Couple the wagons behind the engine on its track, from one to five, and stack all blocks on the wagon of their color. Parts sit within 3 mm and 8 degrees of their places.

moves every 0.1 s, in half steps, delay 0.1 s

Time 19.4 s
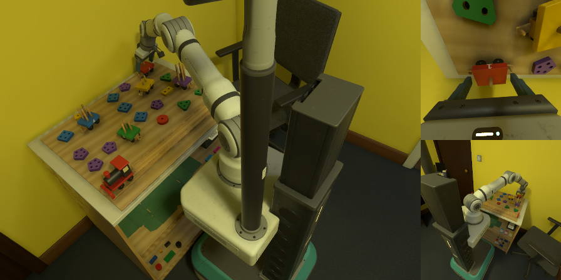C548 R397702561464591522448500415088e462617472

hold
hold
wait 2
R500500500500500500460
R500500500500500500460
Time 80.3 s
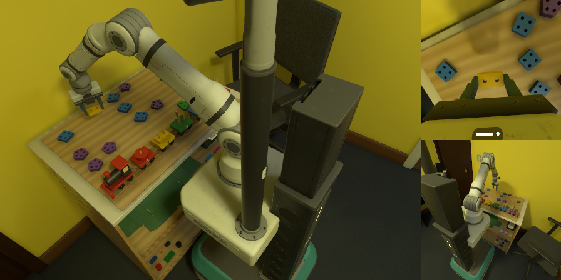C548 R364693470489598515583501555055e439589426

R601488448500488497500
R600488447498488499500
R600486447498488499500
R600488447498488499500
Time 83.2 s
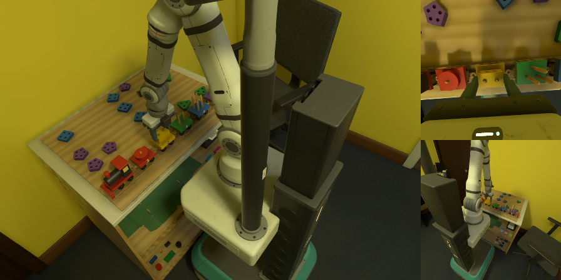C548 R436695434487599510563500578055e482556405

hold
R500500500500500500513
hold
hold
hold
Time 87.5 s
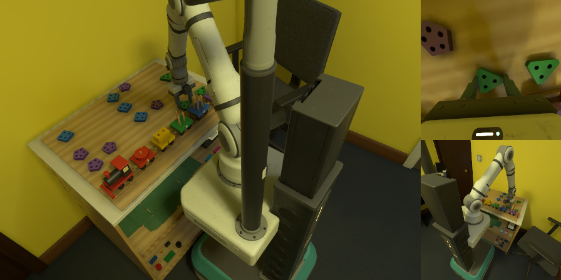C548 R452712493500600500576500565053e477576448

R501432486500504500500
R500412469500508500500
R501404452500512500500
R502408434498516499500
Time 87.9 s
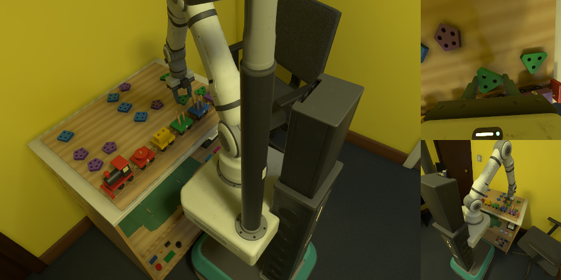C548 R452700490500600500578500563053e481569440

R502418422498520499500
R501426416498522499500
R502436409500524500500
R503448402500524500500
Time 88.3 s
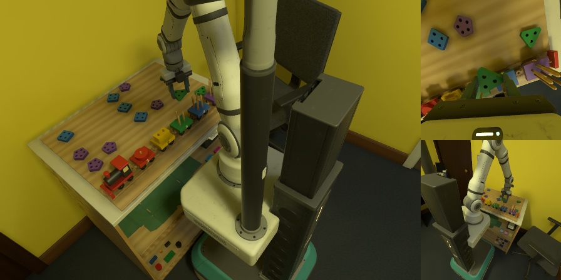C548 R453682475500600500585500552053e488558420

R502478406500522500500
R501518426497518500500
R501544454497514500500
R502544478
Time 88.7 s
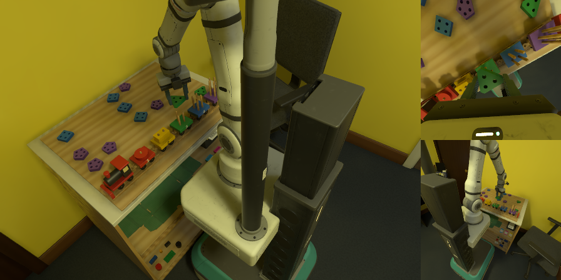C548 R453678457500600501592500539053e495553406

R501528493
hold
hold
hold
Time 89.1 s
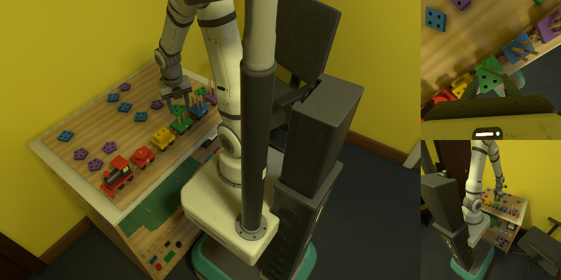C548 R454684454500600500593500536053e492554409

R500508500
R498518499
R498524499
R500526500
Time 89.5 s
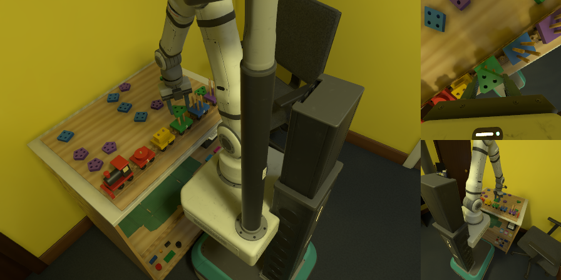C548 R454686454500600500593500536053e491555410

R502540501
R502552501
R500550500
R500536500
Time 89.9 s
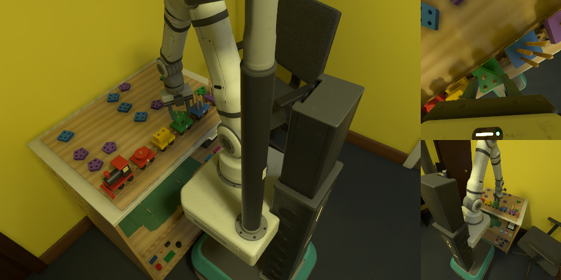C548 R454694454500600500593500536053e486557416

R501520498
hold
R500500500
hold
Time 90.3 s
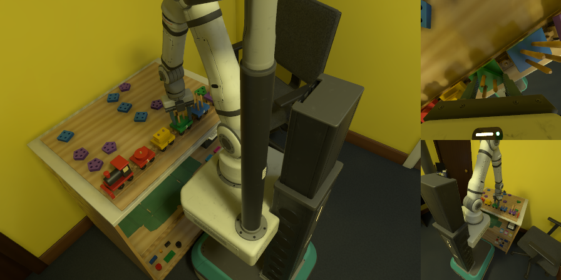C548 R454699454500600500593500536053e483559420

R500500500500500500515
hold
hold
hold
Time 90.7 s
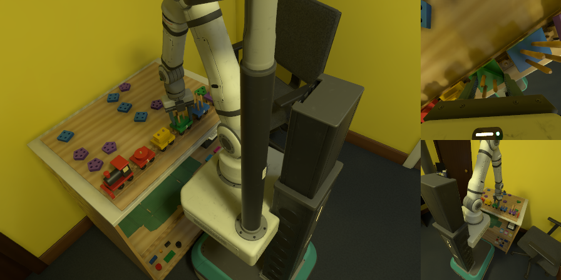C548 R454699454500600500593500536064e483559420

R500494500
R500474500
R500450500
R500422500
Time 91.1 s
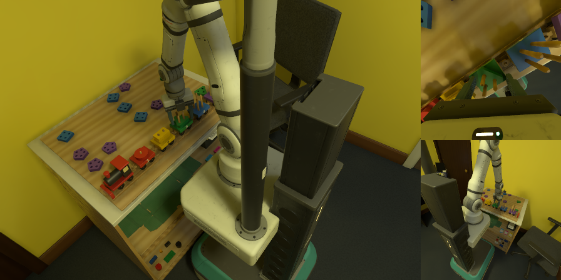C548 R454697454500600500593500536068e484558418

R502404507500502500500
R508406532500504500500
R514424558500504500500
R521460585500506500500
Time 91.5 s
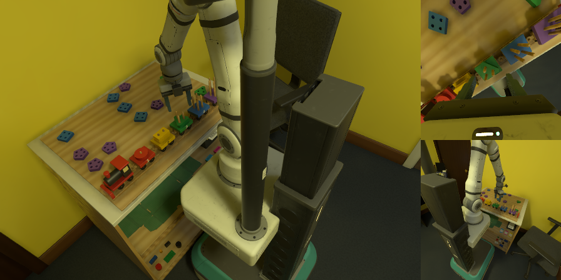C548 R454679456500600500594500534068e494554407

R526490598500508500500
R527514602498508499500
R527526602500506497500
R527532600501506498500
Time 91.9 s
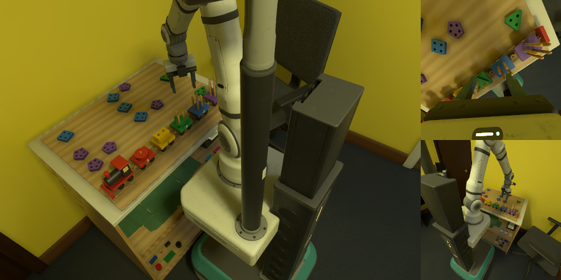C548 R459675475500600499595501530068e494555415

R526536601503508500500
R526542598502508501500
R525550593500506500500
R523562583501506498500
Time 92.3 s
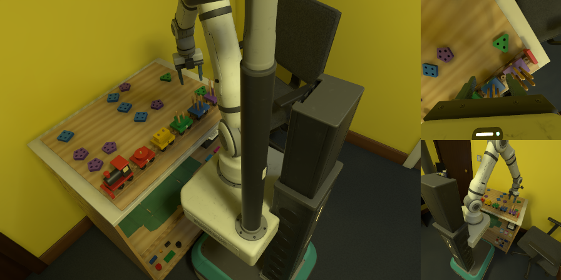C548 R464682496500600500597500525068e491562432

R519572572501506498500
R513578554
R509574536502502501500
R505556517
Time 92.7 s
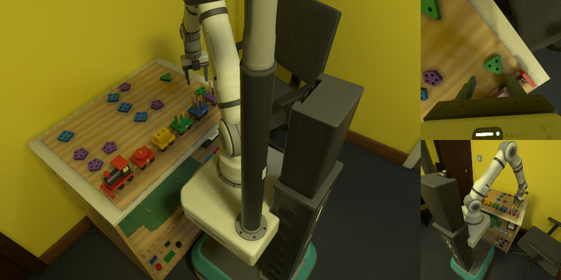C548 R468696511500600499598500521068e489573449

R502536504
R500518500
hold
hold
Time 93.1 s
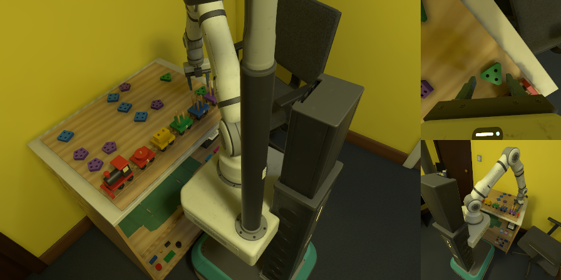C548 R468705513500600500598500521068e488578455

hold
hold
R501516498500502500500
R501532498
R501536498
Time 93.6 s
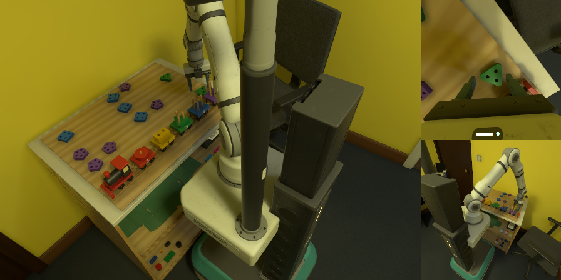C548 R468707513500600500598500520068e487578455

R500526500
R500514500
hold
hold
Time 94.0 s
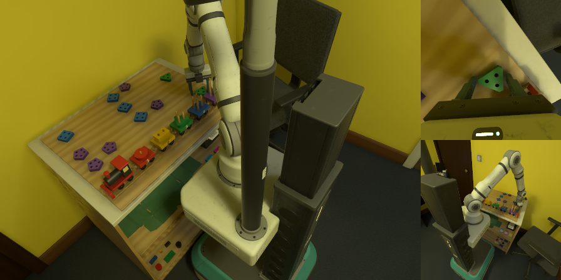C548 R468712513500600500598500520068e487581458

hold
R500500500500500500460
R500500500500500500460
R500500500500500500460
hold
R500498500500500500460
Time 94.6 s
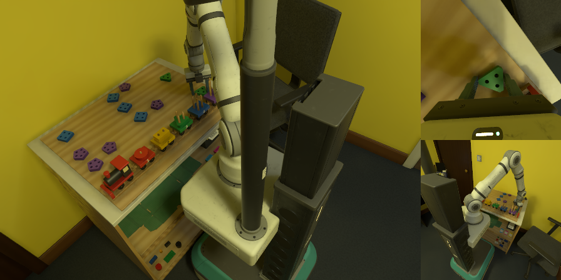C548 R468712513500600500598500520055e486581458

R500500500500500500490
R500500500500500500490
R501500498500500500490
R500484497
R499460494500498500500
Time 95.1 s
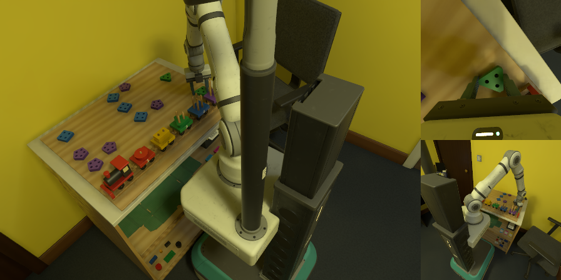C548 R468712513500600500598500520053e486581458

R494432482500490500500
R488414461500478500500
R482410439500466500500
R478418423500456500500
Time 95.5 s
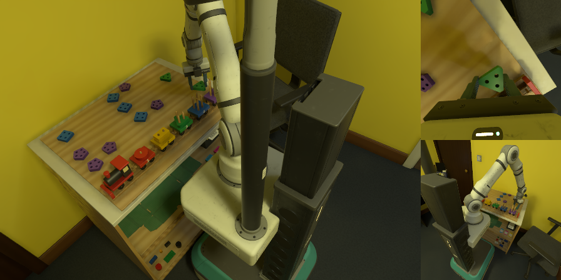C548 R467700509500600500596500528053e488574450

R476430413498450499500
R473440406498446499500
R473446403498446499500
R473450400500444500500
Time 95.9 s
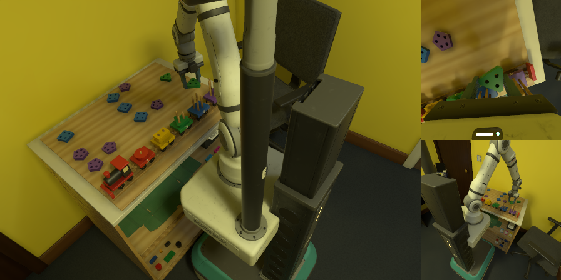C548 R463685492500600500581499558053e490562431

R473454400500444500500
R471456399497444500500
R472468402497444500500
R472484402497444500500
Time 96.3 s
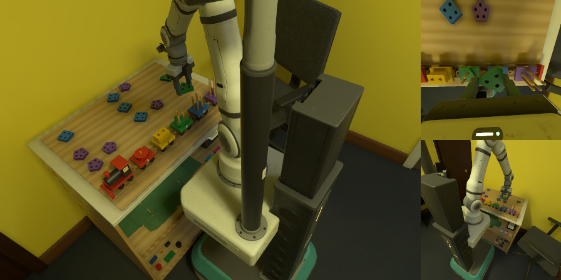C548 R457675471500600501552499585053e494555413

R476512413500452500500
R481544435500464500500
R489558463499478502500
R494550485497490500500
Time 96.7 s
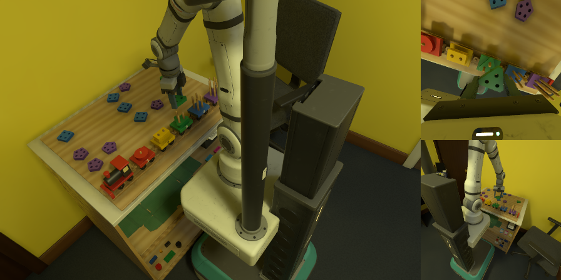C548 R453677454501600501521499598053e496553404

R498530496
R500512500500500500500
R500502500
hold
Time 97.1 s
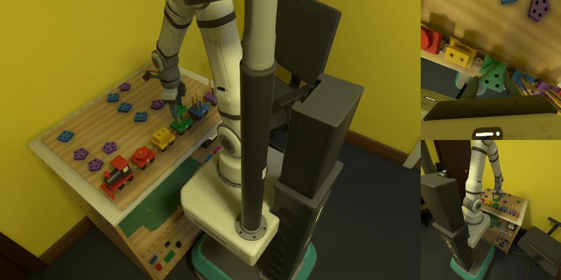C548 R452684452500600500516500599053e492554408

hold
R500508500
R502514501
R500518503
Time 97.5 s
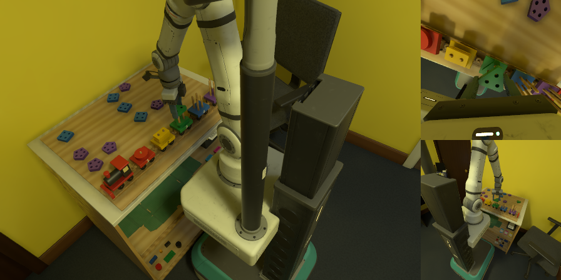C548 R452685452500600500516500599053e491554408

R499520502
R500530500
R500538500
R502536501
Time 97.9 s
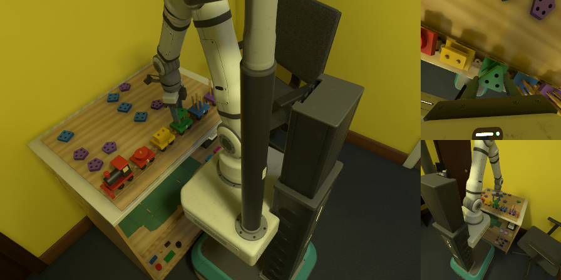C548 R452690452500600500516500599053e488556412

R500528500
R500514500
hold
R500500500
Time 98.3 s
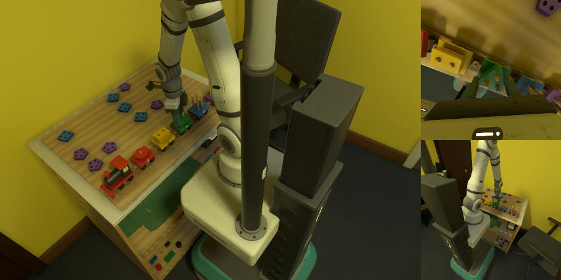C548 R452696452500600500516500599053e484558416

hold
R500500500500500500515
hold
hold
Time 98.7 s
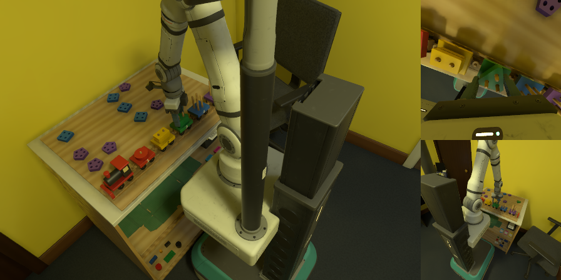C548 R452696452500600500516500599053e484558416

hold
hold
hold
R501496498
R500474500
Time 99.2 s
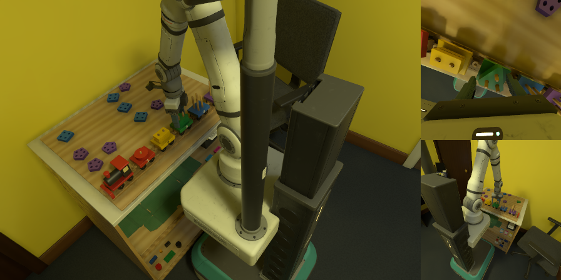C548 R452696452500600500516500599068e484558416

R498448506
R493432531500502500500
R485432560500504500500
R476458589500506500500
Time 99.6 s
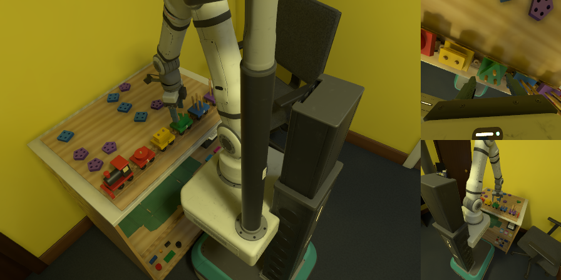C548 R451687454500600500517500599068e489555411

R472486604500506500500
R473510609500506500500
R473520609500506500500
R471524608500506500500
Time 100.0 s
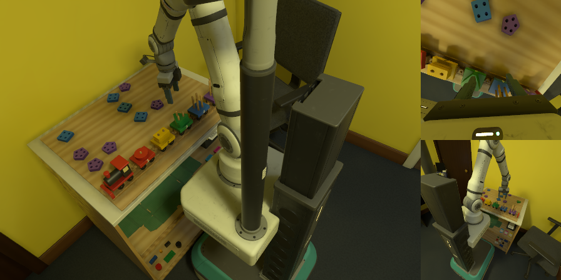C548 R446682474500600500521500598068e485559421

R471526608501506498500
R471526608503506500500
R474526608502508501500
R472526607502508501500
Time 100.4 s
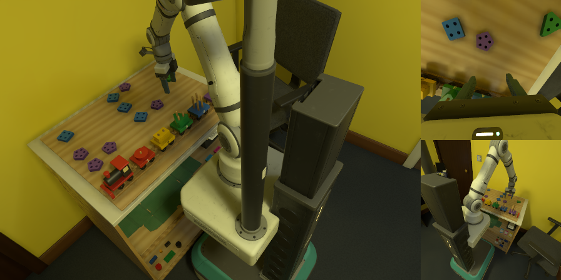C548 R440687497501600500525500597068e478569437

R472526607502506501500
R472526607502506501500
R472526607502506501500
R472530607501506498500
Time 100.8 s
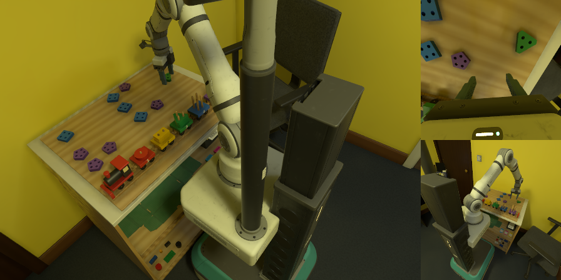C548 R434692519500600500530500595068e472582452

R472532604501506498500
R475538593502506501500
R481540577502506501500
R487536551
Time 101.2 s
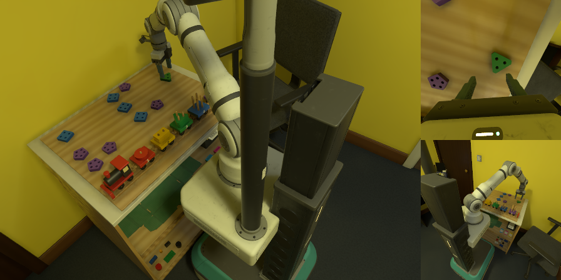C548 R428699540501600499534500594068e468601466

R491528526
R497514510
R499504502
hold
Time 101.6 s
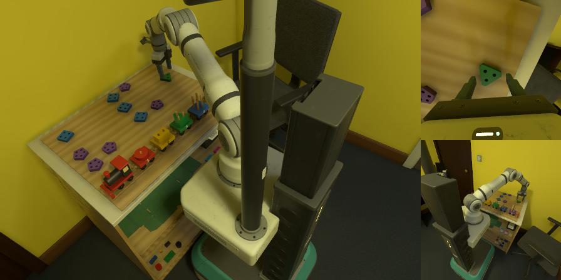C548 R426705547500600500535500594068e466611471

hold
hold
hold
R501516498
R503532500
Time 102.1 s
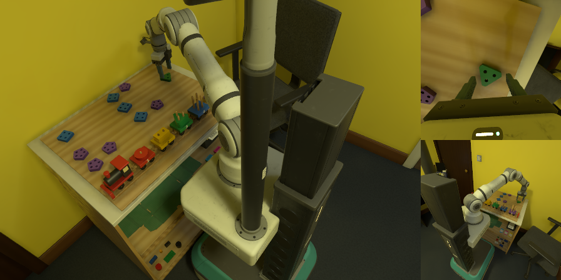C548 R426705547500600500535500594068e466611471

R503538500
R500526500
R500514500
hold
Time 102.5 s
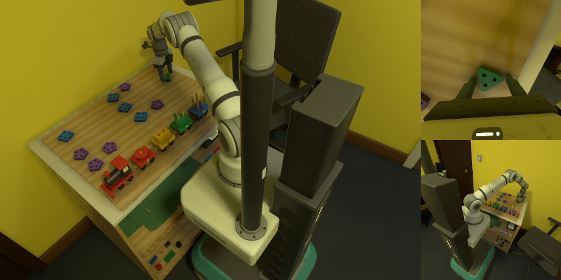C548 R426711547500600500535500594068e465614472

R500500500
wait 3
R500500500500500500460
R500500500500500500460
R500500500500500500460
